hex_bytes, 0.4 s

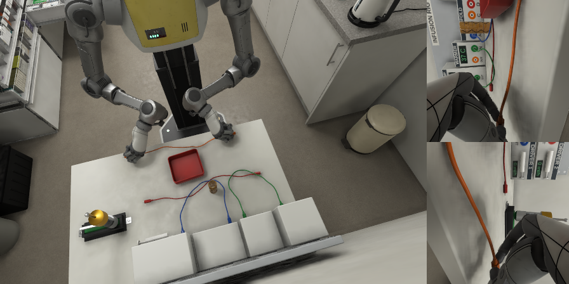R -413 903 385, -78 59 -22, 23 -6 -97, 1, tips 17 37 123, 19 61 124, 7 48 68, -11 47 60. L 42 903 483, 81 59 4, -8 5 100, 2, tips 17 -37 122, 19 -61 124, 7 -48 68, -11 -46 61. Base. Camera 1811, -4 90 44, 100 5 0

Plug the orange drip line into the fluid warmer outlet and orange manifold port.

6848936626C1809700FFF8008008008008008008008008008008008006757936E695D8328B8FFF800800800800800800800800800800800800800800800
